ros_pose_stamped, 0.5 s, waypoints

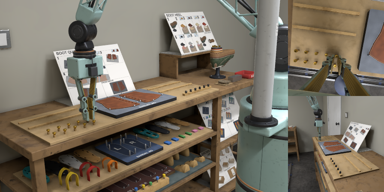R 680 305 50, 0 0 -100, -1 -100 0, 13. Camera -433 1061 477, 69 -67 -26, -70 -71 -2
pose: {position: {x: 0.6800, y: 0.3048, z: 0.0496}, orientation: {x: -1.000, y: 0.005, z: -0.002, w: 0.001}}
gripper: {position: 0.0132}

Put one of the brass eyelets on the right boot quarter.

pose: {position: {x: 0.6802, y: 0.3026, z: 0.0676}, orientation: {x: -1.000, y: 0.005, z: -0.002, w: 0.001}}
gripper: {position: 0.0074}
